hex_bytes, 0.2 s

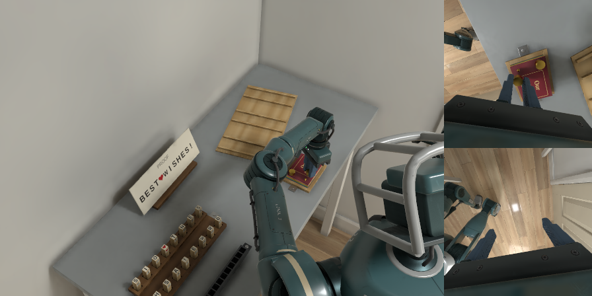R 575 1013 826, 0 100 0, 56 0 83, 95. L 267 1088 952, -1 100 -1, -42 1 91, 19. Base. Camera 1155, 0 72 69, 100 0 0

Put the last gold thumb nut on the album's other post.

8008008008008008002257FF7FC80C7EB7FA7EFFFF800800800
